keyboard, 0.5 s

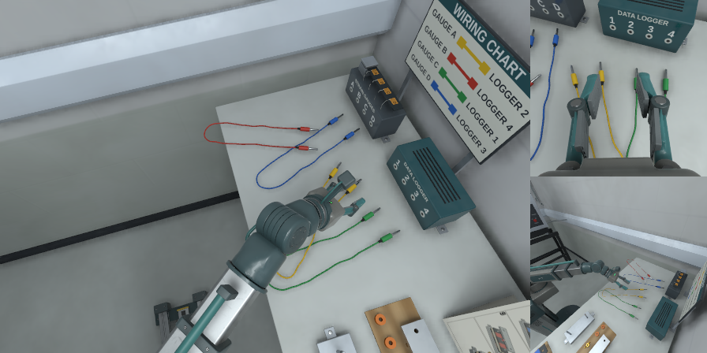R 166 625 276, 68 54 49, 59 -1 -81, 40. Base. Camera 804, -3 89 46, 100 4 0

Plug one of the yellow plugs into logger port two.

B 88 -1 0.1
